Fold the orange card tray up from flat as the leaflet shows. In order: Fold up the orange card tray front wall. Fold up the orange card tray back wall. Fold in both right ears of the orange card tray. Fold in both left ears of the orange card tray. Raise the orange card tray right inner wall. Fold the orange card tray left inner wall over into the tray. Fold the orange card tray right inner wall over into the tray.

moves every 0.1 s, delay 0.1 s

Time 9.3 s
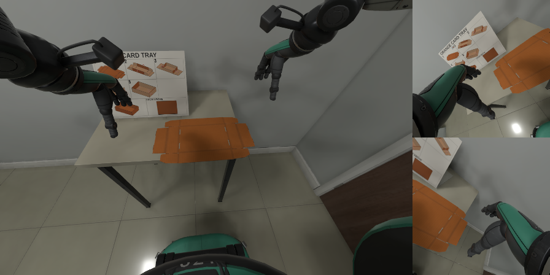C550 R546555350501600499488501599096t515488623i521606624m504606625r487607622l472604602e610494267 L448559318500600500511500401096t515512623i521394624m504394625r487393622l472396602e383547254

hold
Rm500498500
Ri498500500m500481499r500489501l500498501
Ri496500500m500456485r500458494l502476507
Ri495500500m502445462r502437467l506446496
Rm502458456r503449447l507439468
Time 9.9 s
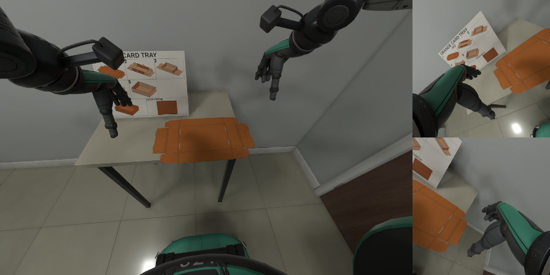C550 R546555350501600499488501599086t515488623i518605624m504573618r487578620l473590608e610494267 L448559318500600500511500401096t515512623i521394624m504394625r487393622l472396602e383547254

Ri498500500m502482469r502476456l505461455
Rl501489465
Rm500499494r500500496l500501483
Rm500500495r500500498
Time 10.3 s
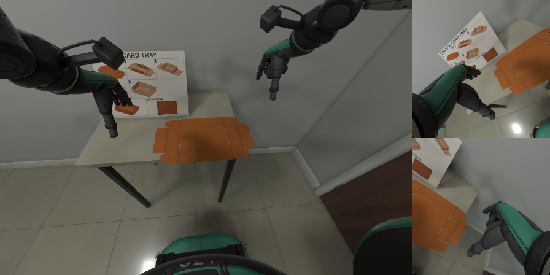C550 R546555350501600499488501599071t515488623i516605624m506544579r490539570l478539564e610494267 L448559318500600500511500401096t515512623i521394624m504394625r487393622l472396602e383547254

Rr500501496l501500497 Lm500502500
Rr500500498 Li498500500m500519499r500511501l500502501
Rr500500498 Li496500500m500544485r500542494l502524507
Rr500500499 Li495500500m501555462r502564467l506554496
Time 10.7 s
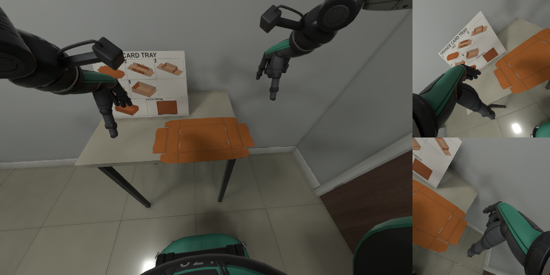C550 R546555350501600499488501599072t515488623i516605624m506544574r490540568l479539560e610494267 L448559318500600500511500401096t515512623i520394624m504406625r488400622l472398603e383547254

Lm502541456r503551448l507561468
Li498500500m502518469l504538454
Lm501504487l502511463
Lm500501493l500500483
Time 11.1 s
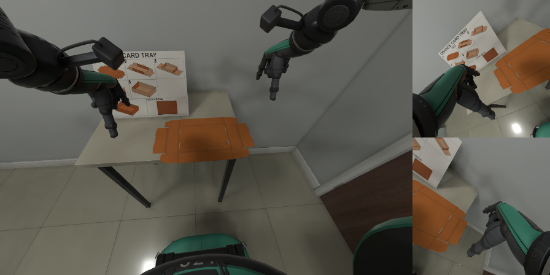C550 R546555350501600499488501599072t515488623i516605624m506544574r490540567l479539560e610494267 L448559318500600500511500401071t515512623i516395624m506456580r490460572l478462569e383547254

Lr500500495l501500494
R501500500 Ll500500498
R506501501501501499500 Lr500500498
R513502502502502498500 Lr500500499
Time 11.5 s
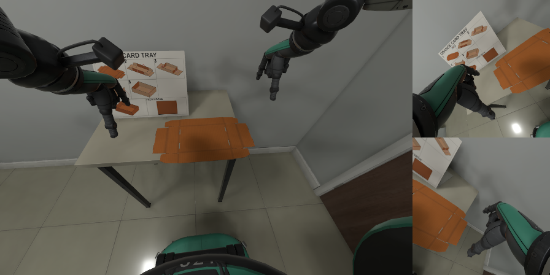C550 R547555350501600499488501599072t515488623i516605624m506544574r490540567l479539560e610494267 L448559318500600500511500401072t515512623i515394624m506457575r490460567l479461559e383547254

R521504502503503498500
R529507502503503497500e511507488
R535509501504504496500e512508485
R538512500505504495500e514512483
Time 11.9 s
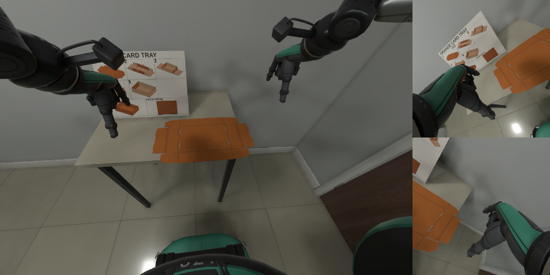C550 R557557351505600504493496600072t515488623i516605624m506544574r490540567l479539560e614497263 L448559318500600500511500401072t515512623i515394624m506457575r490460567l479461560e383547254

R539516498505504495500e516517482
R538519497505504495500e517521482
R534523495505503496500e516524483
R527528493505501496500e515528484
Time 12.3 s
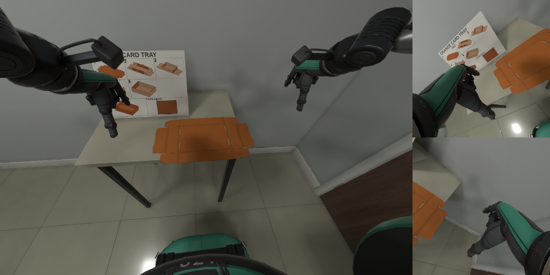C550 R574565351511599511498489599072t515488623i516605624m506544574r490540567l479539560e621504256 L448559318500600500511500401072t515512623i515394624m506457575r490460567l479461560e383547254

R517531492505500497500e514531486
R507534492504499498500e511533491
R498536492504498499500e509537494
R489537492504497500500e506537498
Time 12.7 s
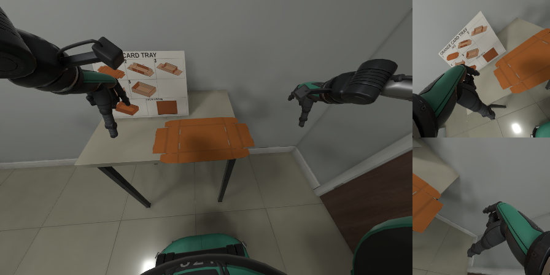C550 R580579348514597519497482598072t515488623i516605624m506544574r490540567l479539560e627518250 L448559318500600500511500401072t515512623i515394624m506457575r490460567l479461560e383547254

R481536491504496501500e503535501 Le500498500
R475536490503496502500
R468532491504495503500
R464529490504495504500e497529508
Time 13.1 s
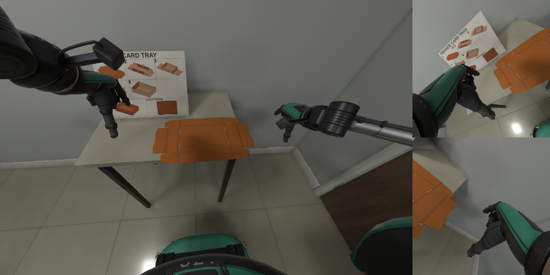C550 R571594345510596525491476597072t515488623i516606624m506544574r490540567l479539560e629533250 L448559318500600500511500401072t515512623i515394624m506457575r490460567l479461560e382547254

R462525489504494504500e495524510
R460519489504493504500e494522511
R460517487503492504500e494520510
R463513488503493504500e494516511
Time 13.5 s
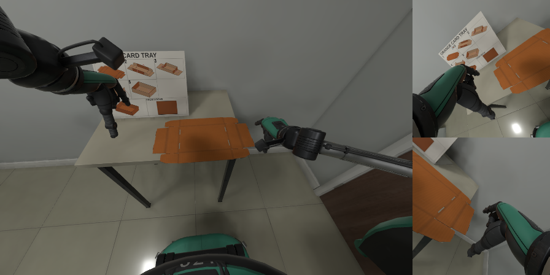C550 R554604340502595531484469594072t515488623i516606624m506544574r490540567l479539560e627545254 L448559318500600500511500401072t515512623i515394624m506457575r490460567l479461560e383547254

R467508489503493504500e493513510
R471506489503494503500e495511508
R476504490502495502500e495508508
R483502493502496502500e497505505
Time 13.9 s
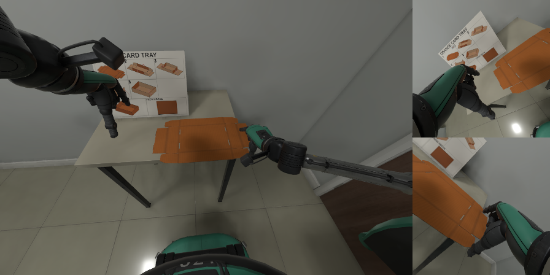C550 R540607335494593535477464590072t515488623i516606624m506544574r490540567l479539560e624551258 L448559318500600500511500401072t515512623i515394624m506457575r490460567l479461560e383547254

R490501496e498503503
R496501498500499501500
hold
R500500500
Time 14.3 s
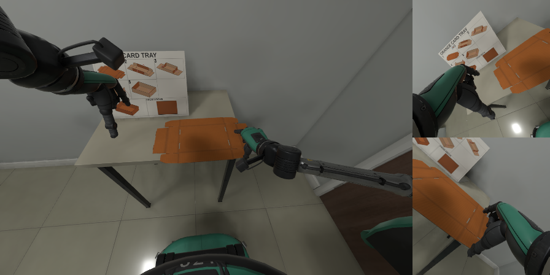C550 R536608334491593536475463589072t515488623i516606624m506544574r490540567l479539560e623553260 L448559318500600500511500401072t515512623i515394624m506457575r490460567l479461560e383547254

hold
Rt500501500i500499500
R498500499t500506502i500494502 L507506505500506500500
R495502498t500512501i500489501 L516516512500514500500
R492503498t500514500i500485498 L521522517499518500500
R492503498t500511498i500488496 L522523518500519501500
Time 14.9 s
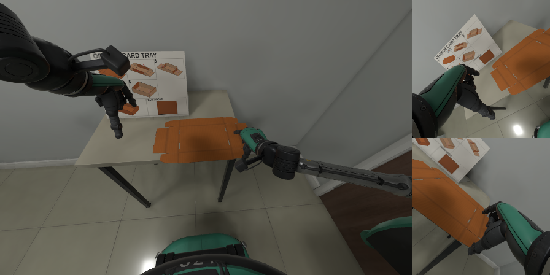C550 R535608333491593536475463589063t515493625i516599626m506544574r490540567l479539560e622554261 L451563320500600500501500400072t515512623i515394624m506457575r490460566l479461560e384549255

R493502498t500509493i500490489 L522523518500519500500
R492502498t500511487i500489485 L522523517500519500500
R492503497t501510485i501491487 L522523517500519500500
R492503497t500504491i500497493 L522523517500519500500
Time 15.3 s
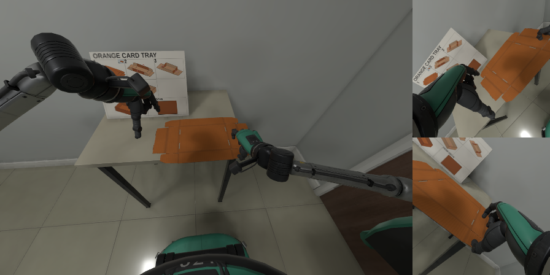C550 R531609332491593536475463589038t516509618i516581615m506544574r490540567l479539560e620557262 L460573328499600498473498404072t515512623i515394624m506457575r490460566l479461560e388554260

R493503498t500504494i500498498 L522523517500519500500
R493503498t500504498i500497499m500500499r500501499l500500499 L522523518500519500500
R493503498t500500499i500499500m501500500l500500499 L522523518500519500500
R492503498501500500500t500501499m501500500l501500500 L522523517500519500500
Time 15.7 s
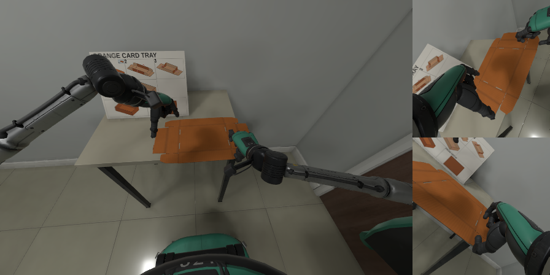C550 R528611331491593536475463589028t516517607i516576607m506544574r490540566l479539560e619561264 L470583336498600498447497415072t515512623i515394624m506457575r490460566l479461560e394559266

R492504497m500500501l500500501 L522523517501519500500
R494505497 L523523517501519500500
R495506498 L522522517500519500500
R496506499 L522522517500519500500
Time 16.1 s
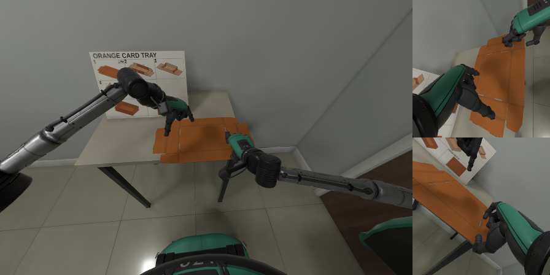C550 R525613330491593537475462589027t516518606i516576608m506544575r490541566l479539560e616564265 L480593343497600498425497434072t515512623i515394624m506457575r490460566l479461560e403563272

R496507499 L522523518500519499500
R497508499 L522525517500519500500
R499505500 L522529517500519500500
R500502500 L521533516500518500500
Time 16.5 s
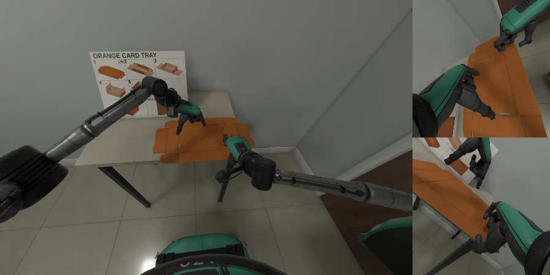C550 R523616330491593537475462589027t516518606i516576608m506544575r490541566l478539560e615567265 L489604351496600498409496458072t515512623i515394624m506457575r490460566l479461560e415565280

L515525511500512500500
L506510504501505500500
L500501501
hold
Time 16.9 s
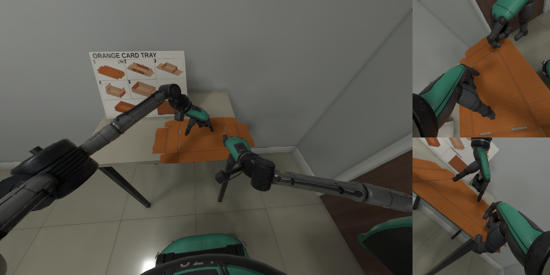C550 R523617330491593537475462589027t516518606i516576608m506544575r490541566l478539560e614567265 L495614356496600498403495476072t515512623i515394624m506457575r490460566l479461560e427566284

hold
R499504499 L500506501500500500500
R498511499 L499515502500501500500
R498517499500501499500 L499521501
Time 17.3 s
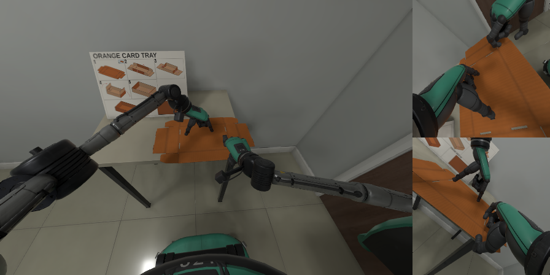C550 R523617330491593537475462589027t516518606i516576608m506544575r490541566l478539560e615567265 L495615356496600499403496476072t515512623i515394624m506457575r490460566l479461560e427566284

R499520500 L500521500
R500516500500500500500 L500514500
L499513499
hold
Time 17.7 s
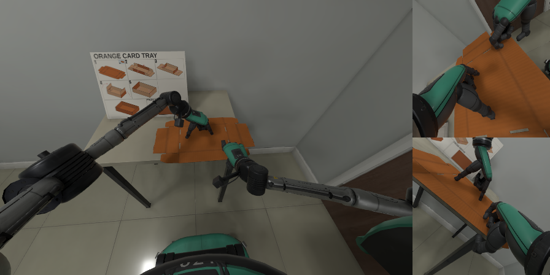C549 R523625330492593537475462589027t516518606i516576608m506544575r490541566l478539560e613571265 L495620357498600500403498477072t515512623i515394623m506457575r490460566l479461560e429569284

hold
hold
hold
R501500503 Li500501500
R501500504
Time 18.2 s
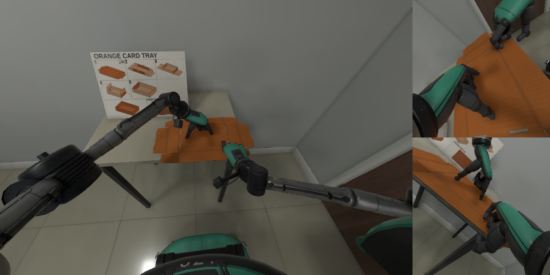C549 R523625330492593537475462589027t516518606i516576608m506544575r490541566l478539560e613571265 L495620357499600501403499477072t515513623i515394623m506457575r490460566l479461560e428569284

hold
Li500502501
Lt500499500
hold
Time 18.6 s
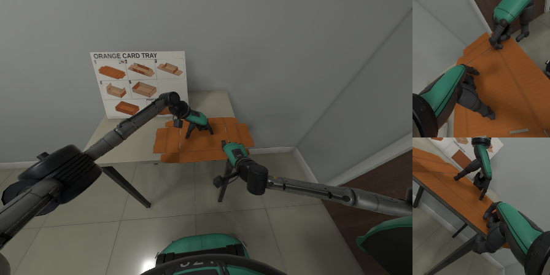C550 R523625330492593537475462589027t516518606i516576608m506544575r490541566l478539560e613571265 L495620357499600501403500477073t515513623i515394623m506457575r490460566l479461560e428569284

R501501503
R501501509 Li500502501
R501499514500499500500e499496507 Lt500498501
R501493512
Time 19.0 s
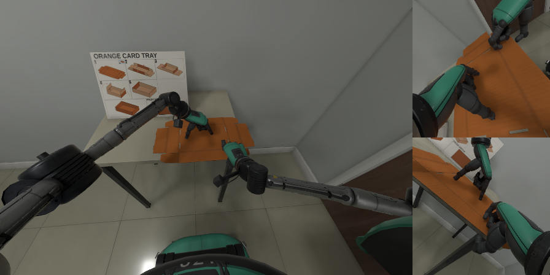C549 R523625332492593537475462589027t516518606i516576608m506544575r490541566l478539560e613571265 L495620357499600501403499477073t515513622i515394623m506457575r490460566l479461560e428569284

R501487507 Li500503501
R500487507498500500500
R500489510496500499500 Lt500498501
R499487512494500499500
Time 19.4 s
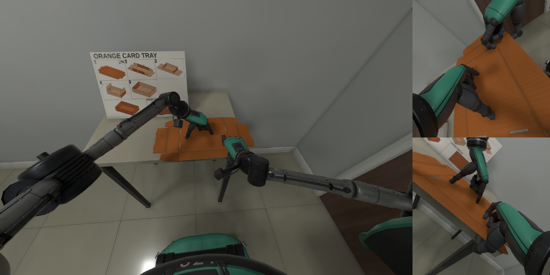C550 R523621335492593536474463589028t516517607i516576608m506544575r490541566l478539560e613568268 L495620357499600501403499477073t515513623i515394623m506457575r490460566l479461560e428569284

R499485514493500498500
R498486516493500498500
R498488519493500498500t500502499
R498491521493500498500 Lt500498501
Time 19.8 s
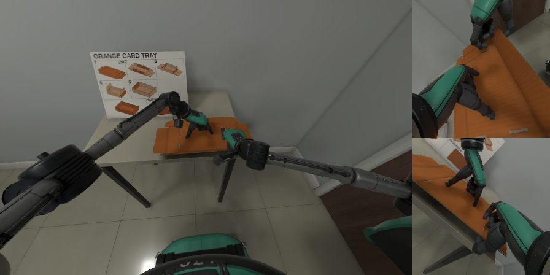C550 R522616339494596528473472592028t516516607i516576608m506544575r490541566l478539560e611566272 L495620357499600501403499477072t515512623i514393623m506457575r490460566l479461560e428569284

R498494522493500499500 Li502504502
R498498522494500499500
R498502522495500499500
R498506520496500499500t499502499 Li502504502
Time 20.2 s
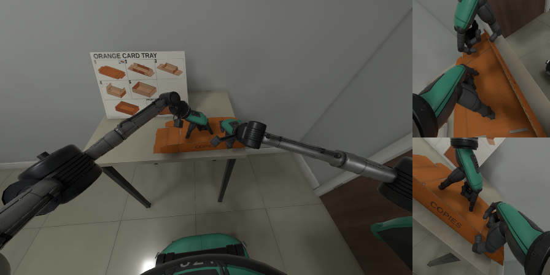C550 R522613347497598518472481594028t517517607i516576608m506544575r490541566l478539560e607565278 L495620357499600501403499477072t515512623i514394623m506457575r490460566l479461560e428569284

R499508516497500499500
R500506510
Li502505502
hold
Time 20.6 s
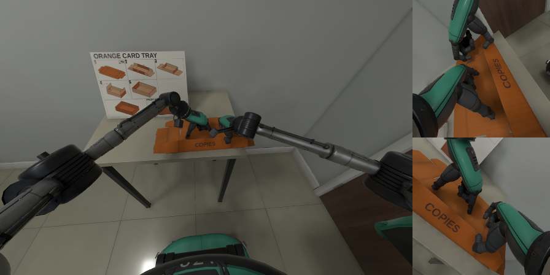C550 R521615353498599514472486595027t516518606i516576608m506544575r490541566l478539560e604566281 L495620357499600501403499476072t515512623i515393623m506457575r490460566l479461560e428569284

hold
Rt499500500 Li502506502
hold
hold
Rt499500500 Li503506502
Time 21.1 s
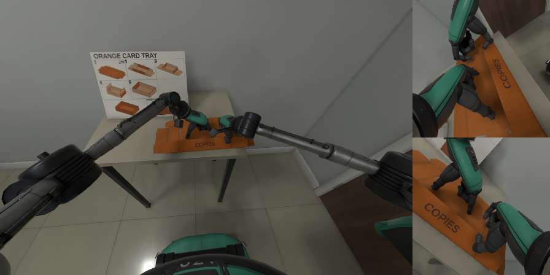C550 R521615353498599514472486595027t516518606i516576608m506544575r490541566l478539560e604566282 L495620357499600501403499476072t515512623i515393623m506457575r490460566l479461560e428569284

hold
Li503507502
hold
Rt499499500
Li502509503
Li502511504
Li502513504
Li502514504
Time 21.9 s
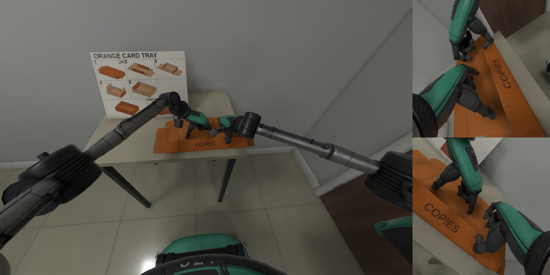C550 R521615353498599514472486595027t515518606i516576608m506544575r490541566l478539560e604566281 L495620357499600501403499476072t515512623i515393623m506457575r490460566l479461560e428569284

Li502515504
hold
Rt500499500
hold
Rt501500500
hold
Lt500497500
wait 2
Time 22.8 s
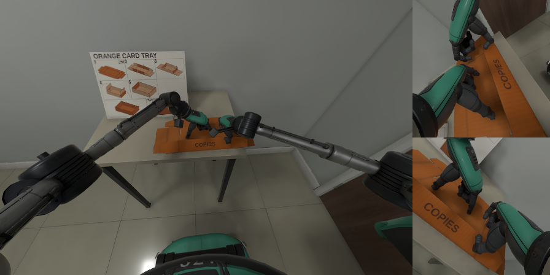C550 R521615353498599514472486595027t516517606i516576608m506544575r490541566l478539560e604566281 L496620357500600501403500476072t515513623i515395624m506457575r490460566l479461560e428569284

hold
Lt500497501
Lt501496501
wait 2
Lt500497500
R499495505499500500500 Lt500498500
R499482514497499499500e496490511
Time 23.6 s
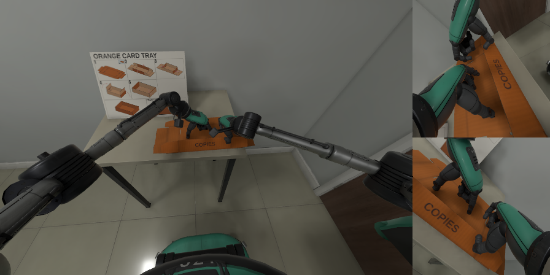C550 R521615353498599514472486595027t516517606i516576608m506544575r490541566l478539560e604566281 L496620357500600501403500476069t515509623i515395624m506457575r490460566l479461560e428569284

R499479525495497498500e491486518 Lt500498501
R500492536491495497500
R500504543488494497500
R499508546488493496500
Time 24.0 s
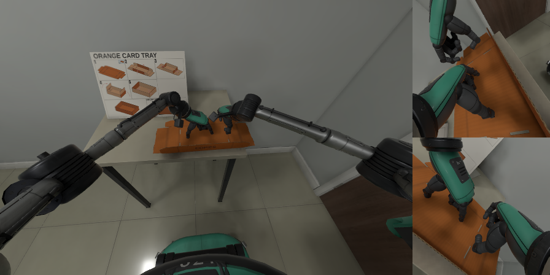C550 R521610362501600506468494595027t516517606i516576608m506544575r490541566l478539560e599562288 L496620357500600501403500476068t515509623i515395624m506457575r490460566l479461560e428569284

R496510544489493496500
R490513540489494496500
R481516533491495497500 Lt500499500
R470519523494497498500
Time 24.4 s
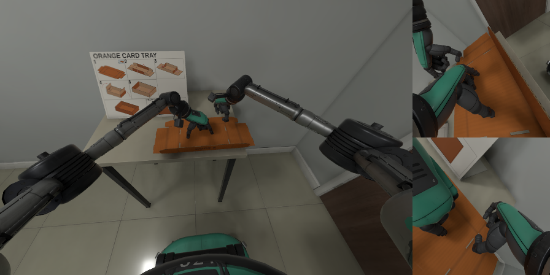C550 R519614380507599488459514590027t516517606i516576608m506544575r490541566l478539560e580559300 L496620357500600501403500476068t515509623i515396624m506457575r490460566l479461560e428569284

R472520513497498498500
R485518506
R496514503
R500508501
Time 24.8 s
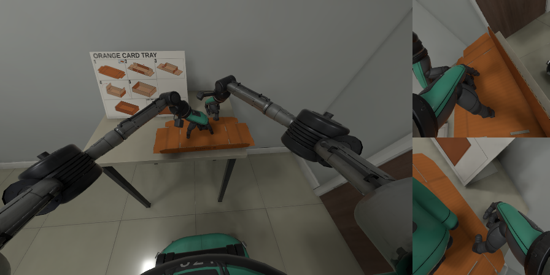C550 R509621386510598481456521587027t516517606i516576608m506544575r490541566l478539560e561558304 L496620357500600501403500476068t516509623i515395624m506457575r490460566l479461560e429569284

hold
hold
hold
hold
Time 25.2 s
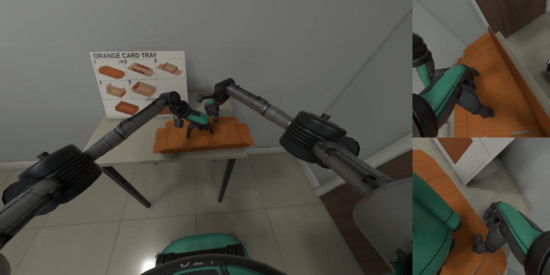C550 R509623386510598482456520587027t516517606i516576608m506544575r490541566l478539560e561559304 L496620357500600501403500476068t516509623i515396624m506457575r490460566l479461560e428569284

R500502501
hold
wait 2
R500503501
R500504501
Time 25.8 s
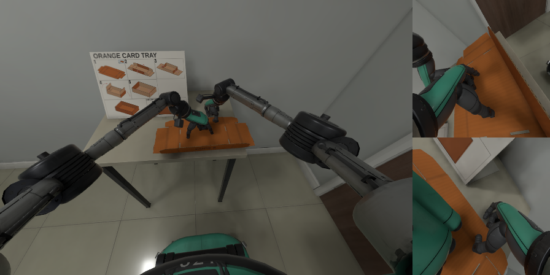C550 R509623386510598482456520587027t516517606i516576608m506544575r490541566l478539560e561559304 L496620357500600501403500476068t516509623i515396624m506457575r490460566l479461560e428569284

R500504501
hold
R500503500499500500500
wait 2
Ri500501501
R500503499
R501502495 L497512499
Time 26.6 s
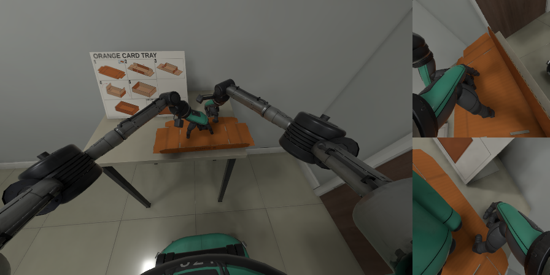C550 R509624386509598482456520588027t516517606i516576607m506544575r490541566l478539560e560560304 L496620357500600501403500476068t515509623i515396624m506457575r490460566l479461560e428569284

R502502491 L497512500
R503503489
R502502490 L497512501t500499500
R501501493i501495500 L497512501i501513503
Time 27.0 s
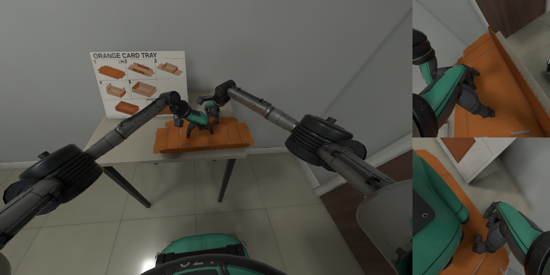C550 R509623383509598483456519588030t516517606i515581608m506544575r490541566l478539560e565561303 L496620358500600501403500476068t516509623i516396624m506457575r490460566l479461560e429569284

R500498495i501491499 L497512501
R500495495i502488499 Lt498498500
R500492494i502486497e508495501 Li498512502
R500491493i503484497
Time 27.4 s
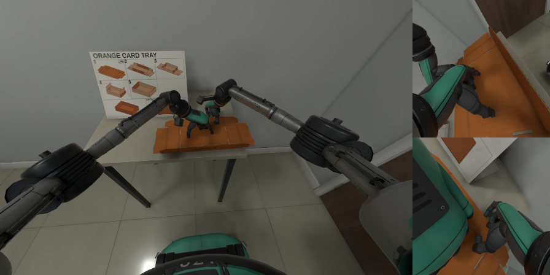C550 R510621381509598483456520588032t516517606i515586610m506544575r490541566l478539560e568561302 L496620358500600500403500477067t517509623i518397625m506457575r490460566l479461560e429569284

R500492492i503482495
R500493490i504480495
R500495490i504479494 Li497512503
Ri504479494 Lt498499500
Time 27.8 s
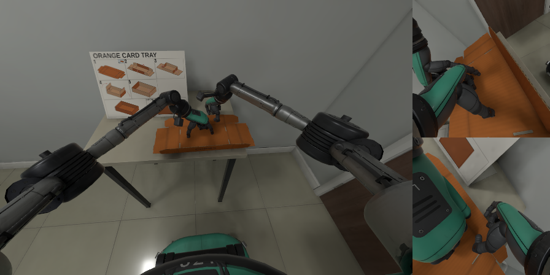C550 R510616380509598483457519588032t516517606i515585609m506544575r490541566l478539560e571559302 L496620358500600500403500478066t516508623i518397624m506457575r490460566l479461560e429569284

R502505499i503481495 L496513500i496512502
R504507512i502486498 L496513498t498499500i496512502
R512512522i501493501 L496513497i496512502
R524520524i499506504
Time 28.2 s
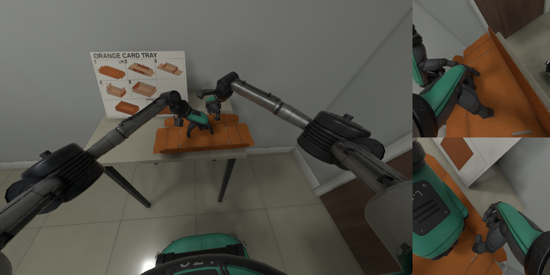C550 R510615381509598482456520588021t516517606i518564602m506544575r490541566l478539560e570558303 L496620358500600501403500478066t514508623i516397624m506457575r490460566l479461560e429569284

R527522518i498512504
R516513509i498512504 Lt502499501
Ri498508502 Lt503499501
hold
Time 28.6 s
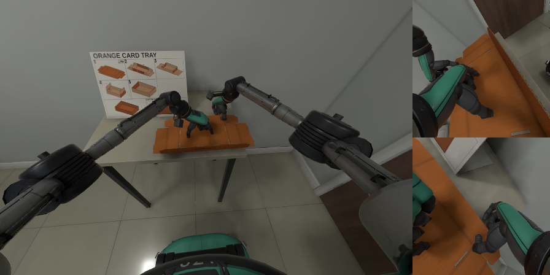C550 R519622388509598482456521587026t516517606i517573607m506544575r490541566l478539560e566559304 L496620357500600501403500478066t513508623i514397624m506457575r490460566l479461560e428569284

Lt504499500i500512503
Lt504500500
Lt504500500
Lt504500501
R502502496 Lt504499500
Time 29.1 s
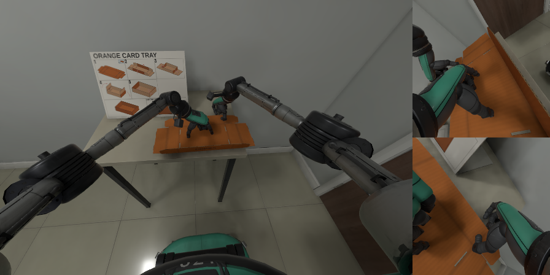C550 R519622388510598482456520587028t516517606i516577608m506544575r490541566l478539560e566559303 L496620357500600501403500478066t514508623i515397624m506457575r490460566l479461560e429569284

R507504487
R508499483501500501500 Lt504500500
R507490487 Lt503500500
R504485490502500501500i500499500 Li500512503
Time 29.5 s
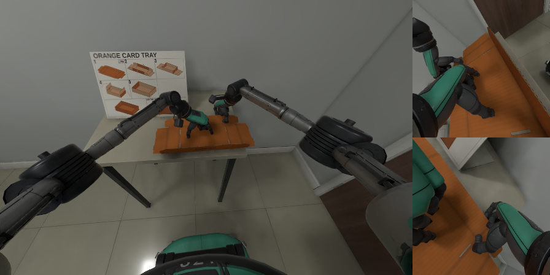C550 R521622383509598483456519588028t516517606i516577608m506544575r490541566l478539560e575561301 L496620357500600501403500478067t516508623i515396624m506457575r490460566l479461560e429569284

R502486488502500501500e522495493
R502489484502500502500 L496512499t501500500
R502491482502500502500i501498499
R502496480i501497498
